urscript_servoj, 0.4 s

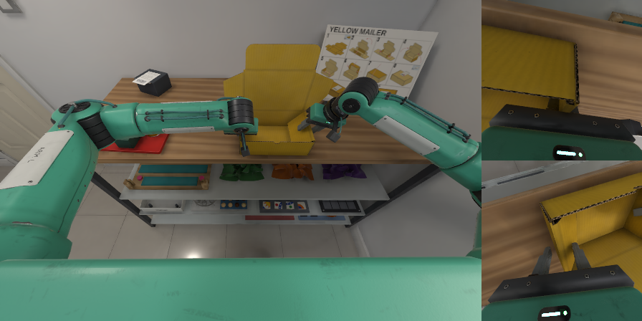R joints 62 56 -59 114 69 -76 56, 608 -247 925, 40 25 -88, 1 96 28, 43. L joints 82 20 -90 104 48 -85 85, 622 -5 893, 55 -1 -83, 3 100 1, 9. Torso joints 571. Base. Head 0 52. Camera 129 -2 1355, 61 0 -79, -1 -100 0
servoj([1.0894, 0.9805, -1.0251, 1.9889, 1.2100, -1.3297, 0.9851]) # right
rq_move(156) # right
servoj([1.4306, 0.3410, -1.5780, 1.8189, 0.8412, -1.4915, 1.4794]) # left
rq_move(234) # left
set_torso([0.571])
set_base([0.000, 0.000, 0.0000])
set_head([-0.0060, 0.9075])

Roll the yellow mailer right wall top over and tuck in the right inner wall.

servoj([1.1077, 0.9483, -1.1599, 2.0755, 0.8174, -1.4132, 1.0896]) # right
rq_move(174) # right
servoj([1.4278, 0.3399, -1.5895, 1.8261, 0.8118, -1.4890, 1.4904]) # left
rq_move(255) # left
set_base([0.000, 0.000, 0.0002])
set_head([-0.0075, 0.9074])
